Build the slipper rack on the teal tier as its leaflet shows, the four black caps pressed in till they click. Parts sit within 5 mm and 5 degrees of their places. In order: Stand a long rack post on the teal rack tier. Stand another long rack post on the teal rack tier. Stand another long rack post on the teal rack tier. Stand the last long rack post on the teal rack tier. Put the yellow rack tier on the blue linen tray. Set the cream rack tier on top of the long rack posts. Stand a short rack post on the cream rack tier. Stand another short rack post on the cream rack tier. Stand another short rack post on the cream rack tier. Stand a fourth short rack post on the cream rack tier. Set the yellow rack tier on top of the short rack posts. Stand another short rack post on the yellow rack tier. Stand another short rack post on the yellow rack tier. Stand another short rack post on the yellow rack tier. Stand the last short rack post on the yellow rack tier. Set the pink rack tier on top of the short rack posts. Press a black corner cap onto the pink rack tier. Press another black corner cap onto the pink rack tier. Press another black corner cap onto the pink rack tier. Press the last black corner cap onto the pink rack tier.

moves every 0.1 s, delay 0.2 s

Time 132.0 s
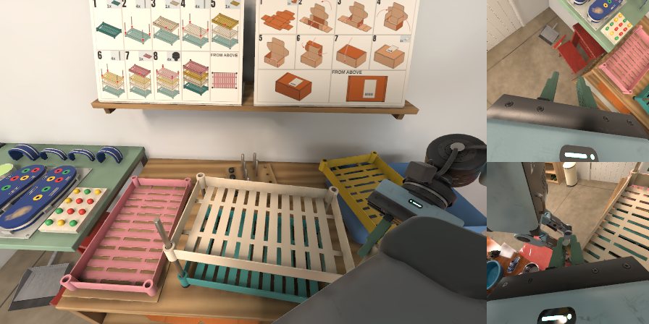C540 R551586288434558452441500581011e640527265 L357577238469580551586500552035e396508140 E473540

hold
hold
hold
hold
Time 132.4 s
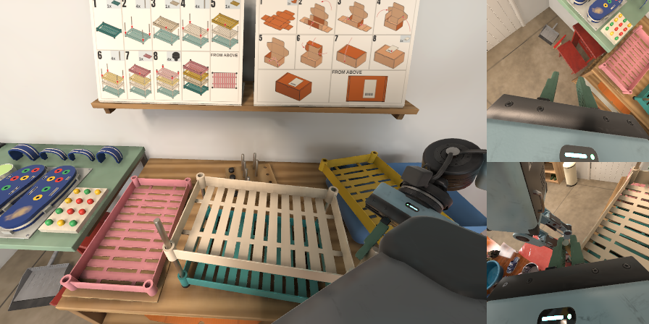C540 R551587288434558452441500581011e640528265 L357577238469580551586500552035e396508140 E473540

R500501500500500500517
hold
hold
hold
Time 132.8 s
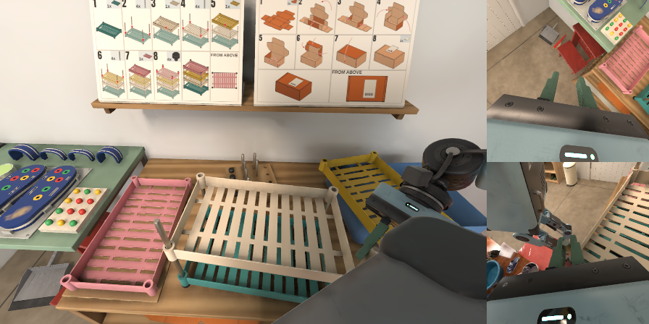C540 R551587288434558452441500581012e640528265 L357577238469580551586500552035e396508140 E473540

R502498502
R508492506
R514487511
R516486513
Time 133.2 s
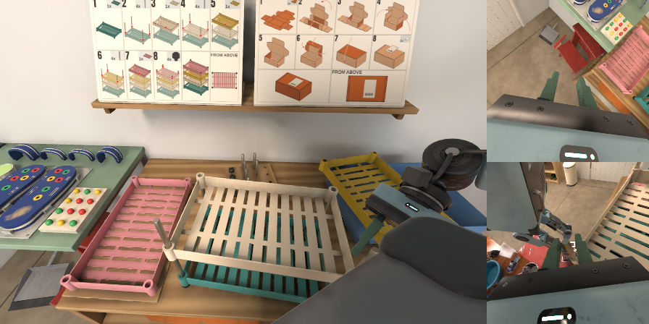C540 R551587288434558452441500581028e640528265 L357577238469580551586500552035e396508140 E473540

R513488516500501499500
R504494524501505498500
R495501534501509497500
R488507544502513497500
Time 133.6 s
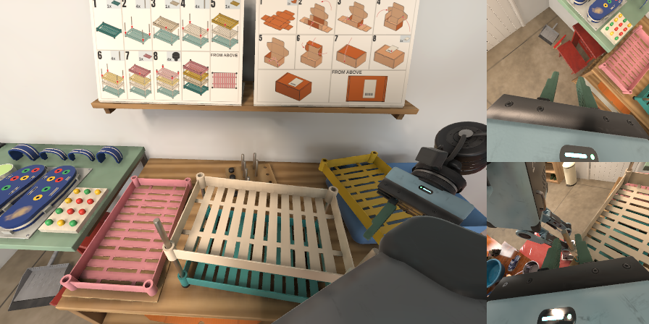C540 R558582294434558453442500581028e640526263 L357577238469580551586500552035e396508140 E473540

R483511552502516497500
R480513555502517497500
R480513555502517497500
R480514555501517498500
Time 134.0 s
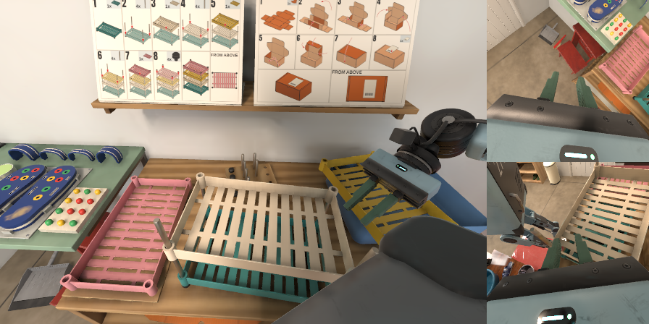C540 R553584312429562466457500590028e639531272 L357577238469580551585500552035e396508140 E473540

R481515555501517499500
R482516554501517499500
R482517552501517499500
R482519549501516500500
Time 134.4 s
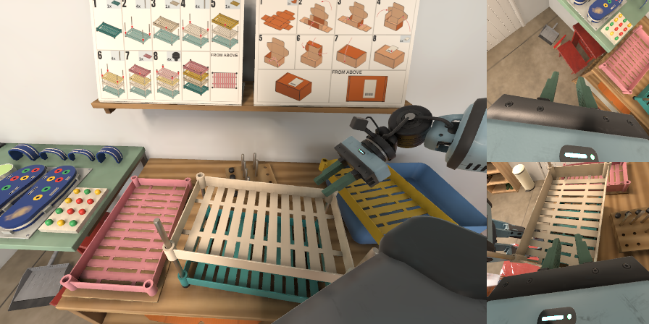C540 R545590335425564485481500598028e635541286 L357577238469580551585500552035e396508140 E473540

R484521545501514500500
R485523541500512499500
R485525538500511499500e482520520
R485527537501511499500
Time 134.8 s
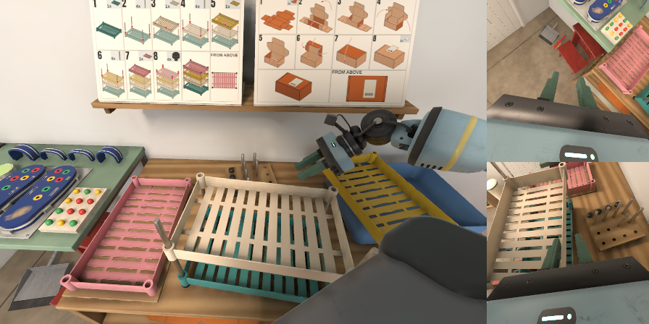C540 R538597356424564502503500600028e629553296 L357577238469580551585500552035e396508140 E473540

R485529537501510499500
R485532535500510499500
R486530535500509498500
R486528538500509496500
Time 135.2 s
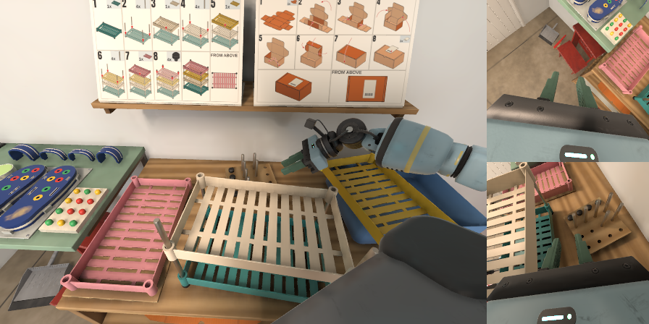C540 R532609373425565514518500598028e620562306 L357577238469580551585500552035e396508140 E473540

R485525541500508495500
R485518542499507495500
R486510540499506495500
R488505531499504495500
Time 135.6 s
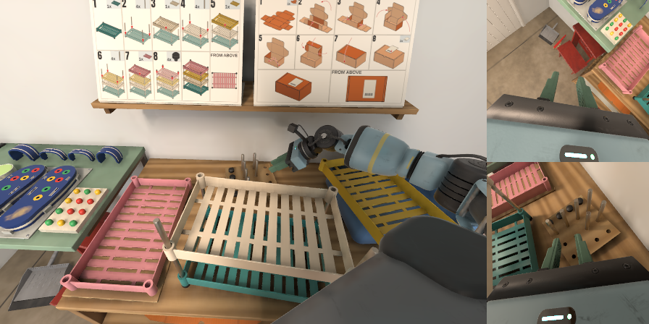C540 R525621389431568522531500595028e607571314 L357577238469580551585500552035e396508140 E473540

R491504520500503496500
R496502509
R500500503500500499500
hold
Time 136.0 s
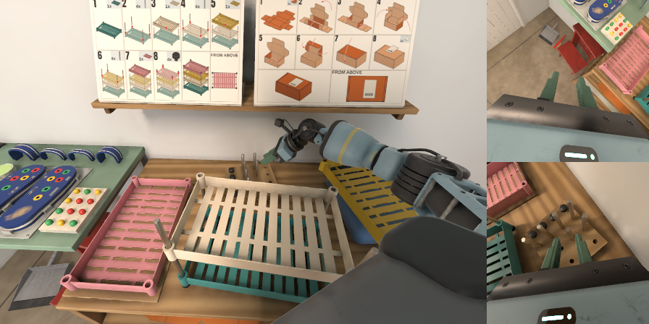C540 R520624403436573525537500593028e592573322 L357577238469580551585500552035e396508140 E473540

hold
R495507501500501500500
R490514503
R485519505
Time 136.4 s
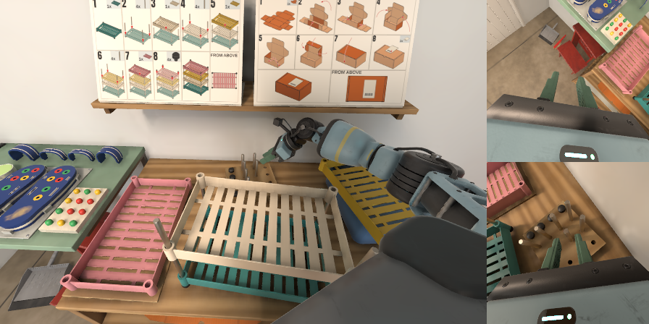C540 R520624403437573525537500593028e591573322 L357577238469580551585500552035e396508140 E473540

R484518507
R485516506
R489512505
R494507503
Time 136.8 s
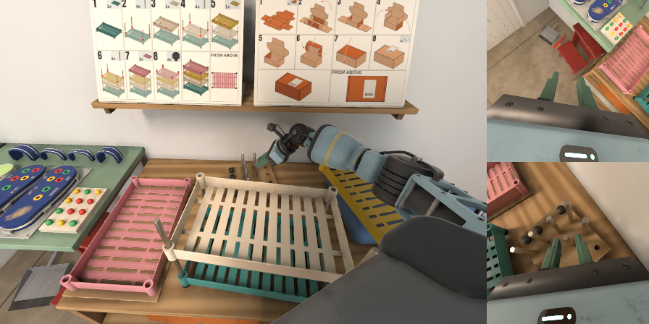C540 R515631405437573525537500593028e583576324 L357577238469580551585500552035e396508140 E473540

hold
hold
R500500500500500501472
hold
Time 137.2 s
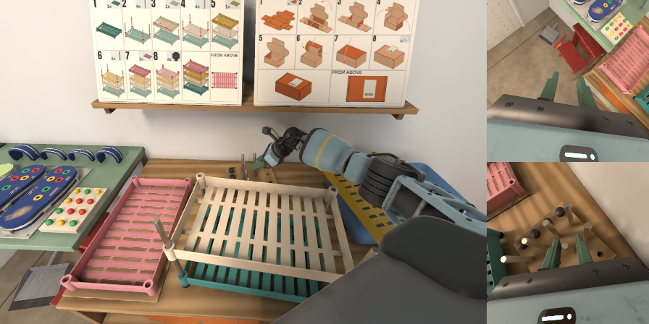C540 R512635407437573525538500593028e578578324 L357577238469580551586500552035e396508140 E473540

R500501499500500500500
hold
R501500500
hold
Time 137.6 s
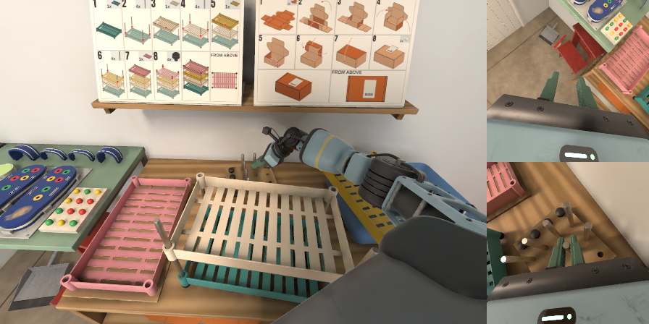C540 R511634407436573526538500593011e578578324 L357577238469580551586500552035e396508140 E473540

hold
hold
R500493500
R500485500
R500476500
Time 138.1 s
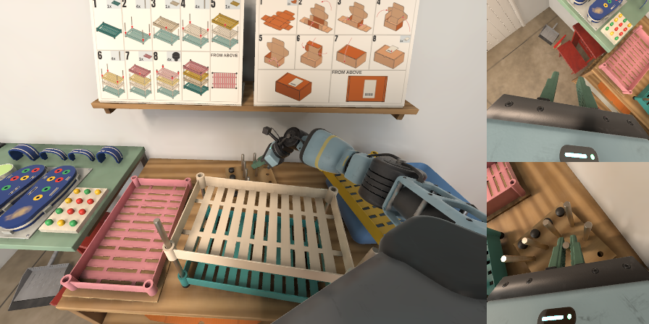C540 R512634407437573526538500593011e578578324 L357577238469580551586500552035e396508140 E473540

R500473498
R502479491501500502500
R504490482502500503500
R504496471501500504500
